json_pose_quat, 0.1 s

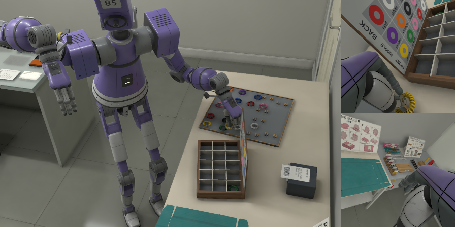R 431 -321 572, 0 0 -100, 100 0 0, 96, tips 15 -12 123, 21 106 124, 4 106 125, -13 107 122. L 348 388 86, 1 1 -100, -97 -24 -1, 0, tips 15 -37 124, 16 -57 125, 7 -44 68, -10 -41 61. Base. Camera 1574 -434 1397, -71 30 -64, 43 90 -6
{"right": {"position": [0.431, -0.321, 0.572], "rotation": [0.000, -0.707, -0.707, 0.000], "gripper": 0.096, "thumb": [0.015, -0.012, 0.123], "index": [0.021, 0.106, 0.124], "middle": [0.004, 0.106, 0.125], "ring": [-0.013, 0.107, 0.122]}, "left": {"position": [0.348, 0.388, 0.086], "rotation": [0.005, -0.787, 0.617, 0.000], "gripper": 0.000, "thumb": [0.015, -0.037, 0.124], "index": [0.016, -0.057, 0.125], "middle": [0.007, -0.044, 0.068], "ring": [-0.010, -0.041, 0.061]}, "base": [0.000, 0.000, 0.000]}

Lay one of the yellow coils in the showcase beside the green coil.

{"left": {"position": [0.373, 0.339, 0.086], "rotation": [0.029, -0.789, 0.614, -0.006], "thumb": [0.015, -0.040, 0.123], "index": [0.016, -0.054, 0.124], "ring": [-0.010, -0.041, 0.062]}}
